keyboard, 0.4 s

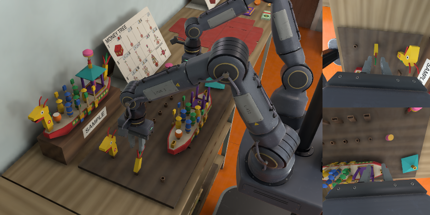R 130 803 1162, 1 100 0, 44 0 90, 30. L -82 817 756, 0 100 0, -90 -1 45, 25. Base. Camera 1746, 0 65 76, 100 0 0

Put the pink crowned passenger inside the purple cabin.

R> a34 f46 w67
